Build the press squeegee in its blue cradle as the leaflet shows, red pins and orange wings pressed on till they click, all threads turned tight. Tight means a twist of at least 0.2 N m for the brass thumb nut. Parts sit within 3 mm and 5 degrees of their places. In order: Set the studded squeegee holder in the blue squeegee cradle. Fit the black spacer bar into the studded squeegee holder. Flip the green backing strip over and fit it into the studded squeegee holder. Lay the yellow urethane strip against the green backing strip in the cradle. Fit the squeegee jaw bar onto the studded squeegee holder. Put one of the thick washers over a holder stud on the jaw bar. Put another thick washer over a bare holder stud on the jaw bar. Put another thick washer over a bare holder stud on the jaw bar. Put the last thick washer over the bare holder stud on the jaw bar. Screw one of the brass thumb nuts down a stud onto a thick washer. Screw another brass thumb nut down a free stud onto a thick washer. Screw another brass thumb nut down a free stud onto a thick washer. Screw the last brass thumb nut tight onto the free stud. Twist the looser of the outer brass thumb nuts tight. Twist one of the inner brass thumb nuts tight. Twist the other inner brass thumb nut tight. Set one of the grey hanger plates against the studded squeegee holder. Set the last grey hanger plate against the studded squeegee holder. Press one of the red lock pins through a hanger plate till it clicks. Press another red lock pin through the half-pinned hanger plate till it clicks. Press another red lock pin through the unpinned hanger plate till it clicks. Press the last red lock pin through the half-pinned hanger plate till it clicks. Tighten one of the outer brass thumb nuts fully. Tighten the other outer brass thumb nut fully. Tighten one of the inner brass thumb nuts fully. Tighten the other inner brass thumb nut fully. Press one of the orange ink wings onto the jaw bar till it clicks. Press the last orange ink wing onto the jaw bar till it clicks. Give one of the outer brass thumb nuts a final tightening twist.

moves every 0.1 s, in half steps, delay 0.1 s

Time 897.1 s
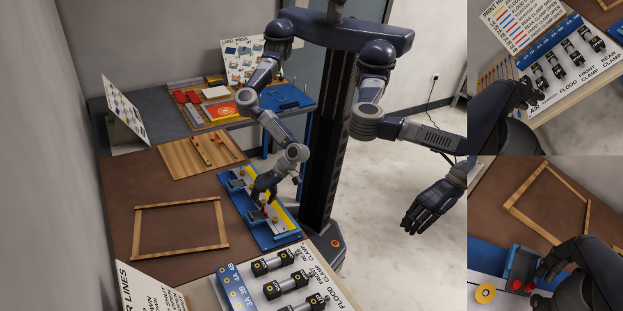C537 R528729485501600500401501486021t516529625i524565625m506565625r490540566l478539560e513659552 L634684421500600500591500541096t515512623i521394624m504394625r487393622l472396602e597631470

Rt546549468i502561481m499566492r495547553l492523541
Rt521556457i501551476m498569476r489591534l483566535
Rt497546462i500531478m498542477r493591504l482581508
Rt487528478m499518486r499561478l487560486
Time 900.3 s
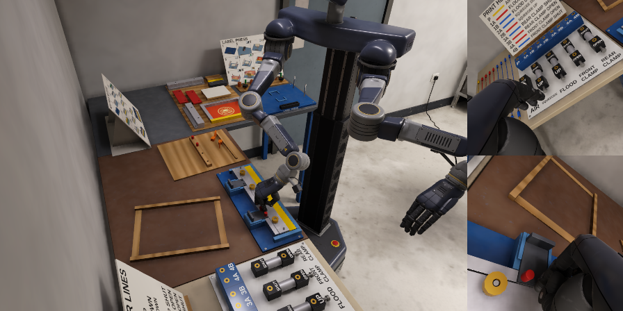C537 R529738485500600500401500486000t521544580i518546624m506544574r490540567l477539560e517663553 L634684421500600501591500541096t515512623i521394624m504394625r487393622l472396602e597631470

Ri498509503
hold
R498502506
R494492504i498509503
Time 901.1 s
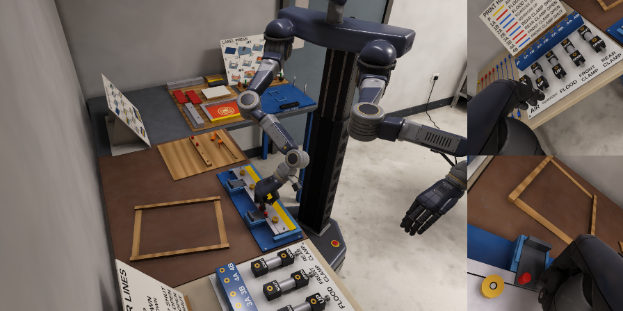C537 R529736485501600500401501486000t521544580i517549625m506544574r490540567l477539560e515662553 L634684421500600501591500542096t515512623i521394624m504394625r487393622l472396602e597631470

R497472503
Ri500501500
Ri500498500
Ri500498500
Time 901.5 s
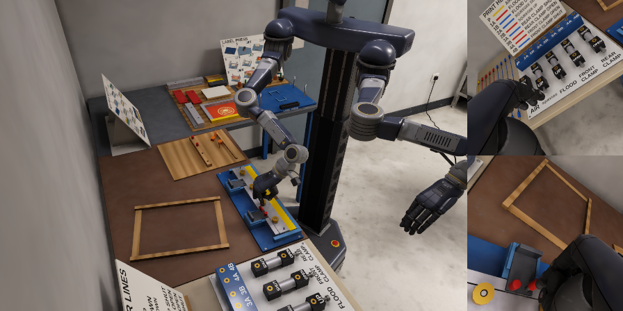C537 R528731485501600500401501486000t521544580i517550625m506544574r490540567l477539560e513660553 L634684421500600500591500541096t515512623i521394624m504394625r487393622l472396602e597631470

hold
R499492502
R498480499499500502500
R499480497
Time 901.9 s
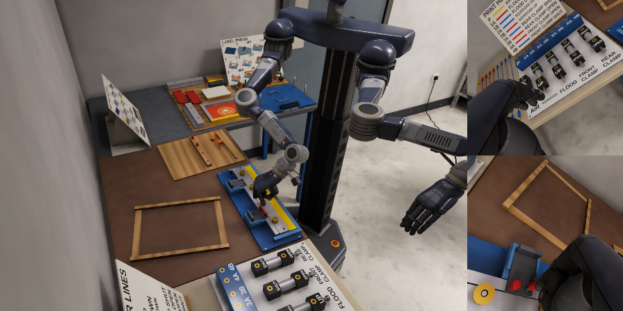C537 R528730485500600500401500486000t521544580i517547624m506544574r490540567l477539560e513660553 L634684421500600500591500541096t515512623i521394624m504394625r487393622l472396602e597631470

R500490500
hold
R501498504
hold
Rt500500502i499504501m500500501
Rt499498517i499515504m499501512
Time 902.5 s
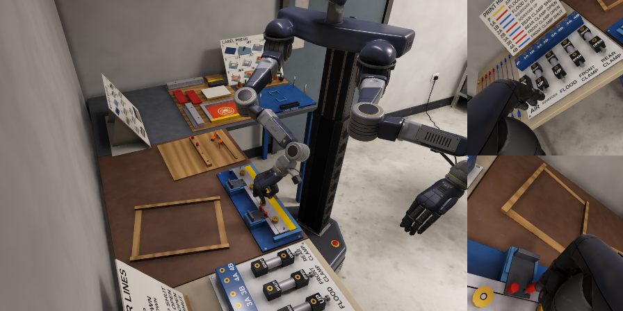C537 R528728484500600500401500486000t521544580i517547624m506544574r490540567l477539560e513659552 L634684421500600500591500541096t515512623i521394624m504394625r487393622l472396602e597631470

Rt497482538i501538505m498510532
Rt495454541i502550501m499539547l501500500
Rt496450526i505540498m501559537
Rt497463507i506521497m502552518
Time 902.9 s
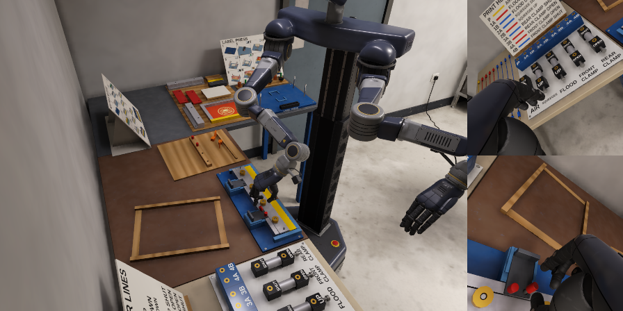C537 R528728484500600500401500486045t517516623i518588628m504565617r490540567l478539560e513659552 L634684421500600500591500541096t515512623i521394624m504394625r487393622l472396602e597631470

Rt499482498i505512497m502525503
Rm500509499
Rt500496499
hold
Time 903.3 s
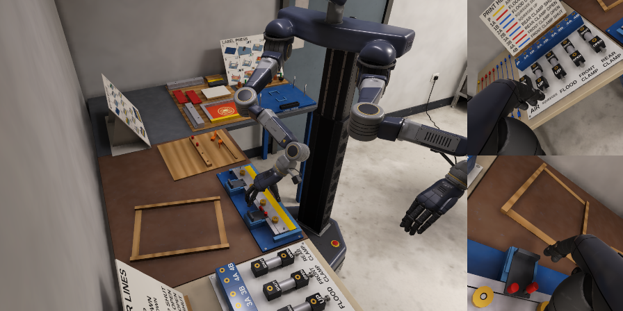C537 R528728484500600500401500486096t515489623i524605625m506604626r490540567l478539560e513659552 L634684421500600500591500541096t515512623i521394624m504394625r487393622l472396602e597631470

Rt500509501i500491501m500491500
Rt500513501i500488501m500488500
Rt500514501i500487500m500488500
Ri500490499m500488500
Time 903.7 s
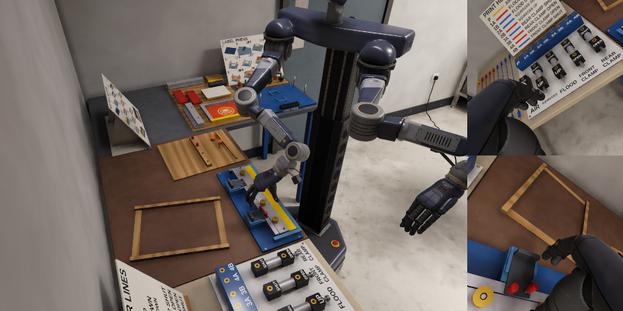C537 R528728484500600500401500486084t515496624i524595626m506596625r490540567l478539560e513659552 L634684421500600500591500541096t515512623i521394624m504394625r487393622l472396602e597631470

Ri500489500m500488500
Ri500487500m500488500
Rt500502498i500487500m500488500
Rt500509499i500488500m500488500
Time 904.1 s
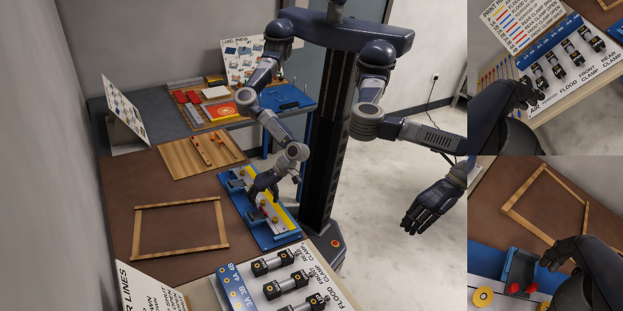C537 R528728484500600500401500486062t515504625i524580625m506582625r490540567l478539560e513659552 L634684421500600500591500541096t515512623i521394624m504394625r487393622l472396602e597631470

Rt500511500i500495500m500495500
Rt500512500i500496500m500495500
Rt500512500
Rt500512498i499492498m500492498r500500498l501500499
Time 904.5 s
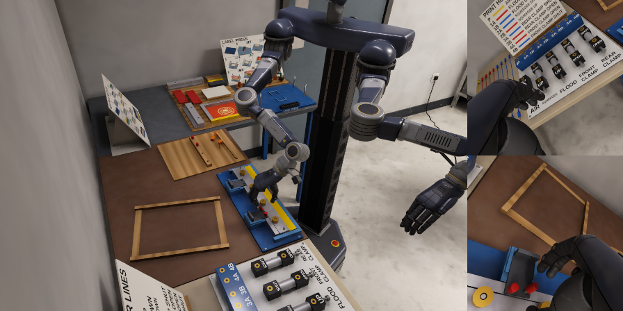C537 R528728484500600500401500486041t515516624i524572625m506573625r490540567l478539560e513659552 L634684421500600500591500541096t515512623i521394624m504394625r487393622l472396602e597631470

Rt500501500i500499500m500499500r500500499
Rt500506499i500497500m500497499
Rt502523494i499491498m500491497r500500498l500500498
Rt500500501i500503501m500502501r500500501l500500501
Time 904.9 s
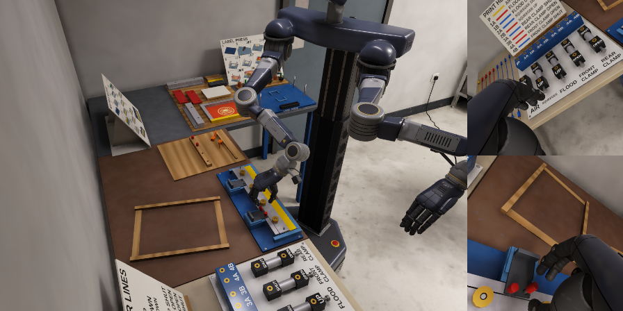C537 R528728484500600500401500486029t515524624i523568625m506568624r490540565l479539559e513659552 L634684421500600500591500541096t515512623i521394624m504394625r487393622l472396602e597631470

Rl500500501
Rt499487503
hold
R499506504t500501500i500498500m500499500
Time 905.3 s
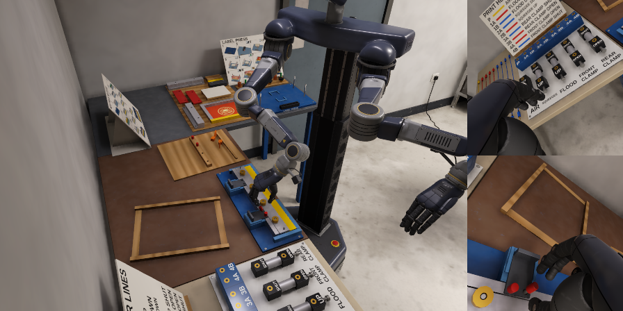C537 R528728484500600500401500486032t515524625i523571626m506570626r490540566l478539560e513659552 L634684421500600500591500541096t515512623i521394624m504394625r487393622l472396602e597631470

R494520506
R493528508
R494524506
R499520504
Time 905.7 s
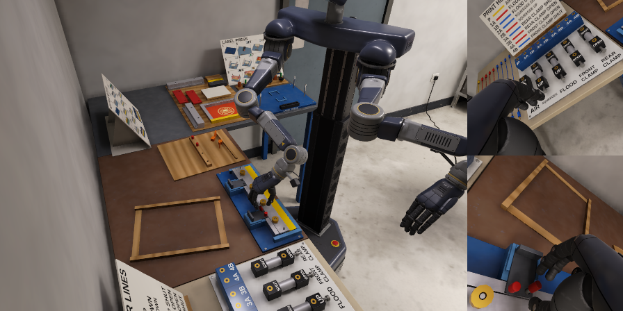C537 R526732485500600500401500486029t515525625i523569626m506569625r490540566l478539560e513660553 L634684421500600500591500541096t515512623i521394624m504394625r487393622l472396602e597631470

R499520504
R501514503t500503499i500497499m500499499
R506504502t500508498i500495499m500496499r500500498l501500498
R506500500t500501500i500499500m500499500r501500500l501500500
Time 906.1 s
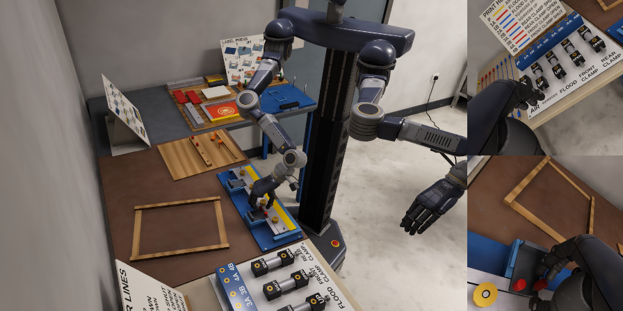C537 R526736485500600500401500486028t515525624i523568626m506569625r490540566l478539560e514662554 L634684421500600500591500541096t515512623i521394624m504394625r487393622l472396602e597631470

R506498500t500504500i500498500m500498500r500500499l500500499
R506498502t501508498i500496499m500496499r500500497l500501498
Rt501515496i499493498m500493498l501500497
Rt501512496i499494498m500494498r500500497l501501497
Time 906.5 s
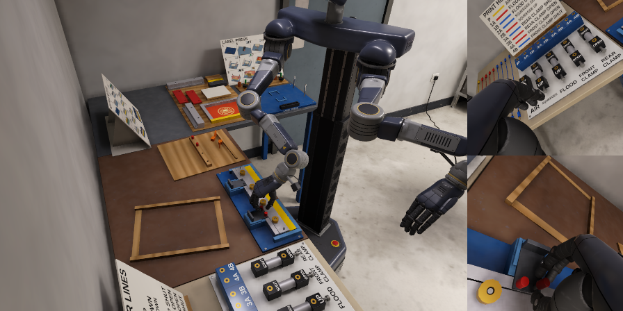C537 R528736485500600500401500486015t516534623i523563625m506565624r490540564l479539558e515662553 L634684421500600500591500541096t515512623i521394624m504394625r487393622l472396602e597631470

Rt500505499m500496499r500500497l501501498
Rt500504499i500497500m500496499l500500498
Rr500500497l500500498
Rt500507498i500496499m500494498l500500498
Rt500505499i500497500m500495499r500501497l500501498
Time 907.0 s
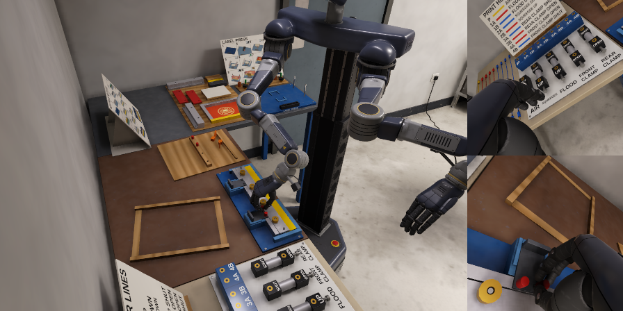C537 R528736485500600500401500486005t516540621i523558624m506562624r490540560l479540554e515662553 L634684421500600500591500541096t515512623i521394624m504394625r487393622l472396602e597631470

Rt500503500i500499500m500496499l500501498
Rm500495499r500501498l500501498
R501500503t500504499i500498500r500501498
R504500501m500494499l500501499
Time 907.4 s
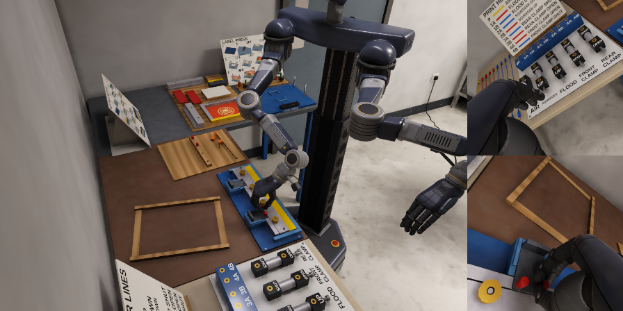C537 R528736485500600500401500486004t516540622i523557624m506562624r490541557l478541552e515662553 L634684421500600500591500541096t515512623i521394624m504394625r487393622l472396602e597631470

R504502499t500506498m500494498r499501499
R506504500t500508497i499498499r499502499
R506504502501500498500t500510496i499497499m500493497
Rt500511496r500501500
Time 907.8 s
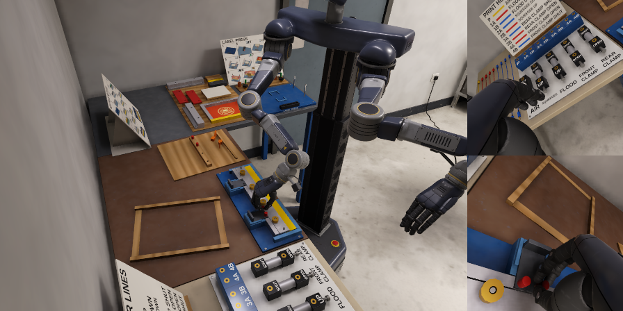C537 R528736484500600500401500486003t517540622i523556624m506560624r490542556l478542551e516662553 L634684421500600500591500541096t515512623i521394624m504394625r487393622l472396602e597631470

Ri500497499
hold
Rt500511496m499492498
R504504501t501519491i498493497m499488495
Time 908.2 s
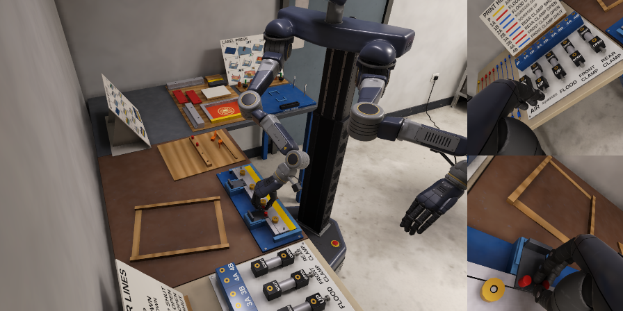C537 R529736484500600500401500486003t517540622i523555624m507561624r490543556l478542551e517662552 L634684421500600500591500541096t515512623i521394624m504394625r487393622l472396602e597631470

R504506501t502526486i498489495m499484493
R504510501
R506512502t502525487m499483492e508498496
R506514502i498492497m499482492
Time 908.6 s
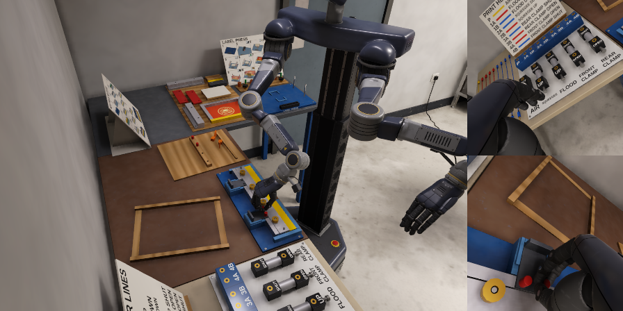C537 R528736484500600500401500486000t517543621i523553623m506561624r490543556l478542551e517662552 L634684422500600500591500541096t515512623i521394624m504394625r487393622l472396602e597631470

R506518502t501522489i497490496
hold
R507516505
hold
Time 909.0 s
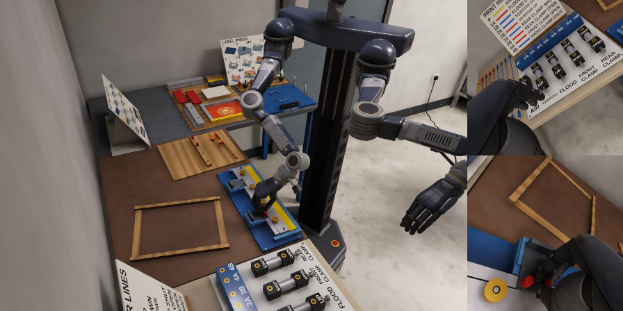C537 R529737484499600500401499486000t518545621i522553623m503561624r490543556l478542551e518662552 L634684422500600500591500541096t515512623i521394624m504394625r487393622l472396602e597631470

Rt502522488i499489495m502484493
hold
R505512504t501517492i499492497m502486495
R506508502t499513495i498494498m501488496
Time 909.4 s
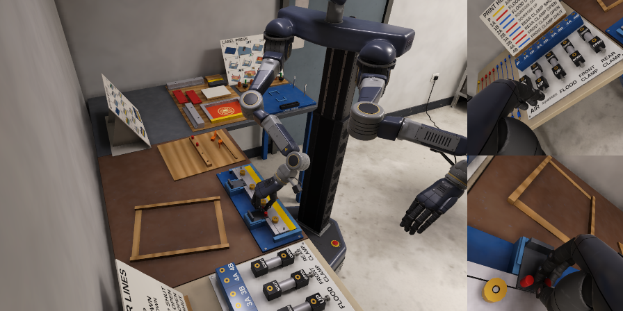C537 R529737484499600500401499486000t518545621i523553623m505561624r490543556l478542551e518662552 L634684422500600500591500541096t515512623i521394624m504394625r487393622l472396602e597631470

R504504501t499511495i498495498m501489496
R504500501t499509496i499496498m500490496
R503498503t499505498i499498499m500495498
Rt500501500i501500500m500499500
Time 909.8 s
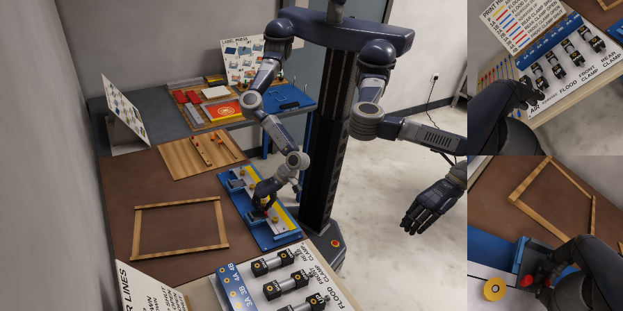C537 R529737484500600501401500486000t518543621i523553624m505562625r490543556l478542551e517662552 L634684421500600500591500541096t515512623i521394624m504394625r487393622l472396602e597631470

Rt500499500i500501500m500501500
Rt500498500i500503500m500502500
Rt500497500i500504500m500503500
R499500502t499491501i500509501m500505500r500499502l500499501
